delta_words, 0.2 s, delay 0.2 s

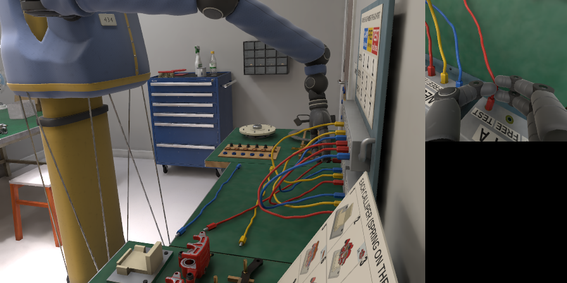R 347 412 1077, 3 93 -36, 8 35 93, 0, tips 0 -11 157, 15 7 160, -15 8 161. Base. Camera 499, -1 29 96, 100 5 0

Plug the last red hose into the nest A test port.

R up 5 away 2 open 12t500489501i500513500m500512499 B500500500
